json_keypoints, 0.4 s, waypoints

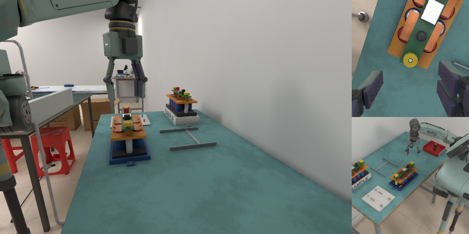R 563 -98 202, 0 0 -100, 92 40 0, 70. Camera 550 -599 284, 29 91 -29, 96 -29 2
{"arm": {"points": [562.8, -97.8, 322.3, 521.7, -115.6, 202.3, 603.9, -80.1, 202.4]}}

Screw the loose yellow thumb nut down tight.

{"done": true}
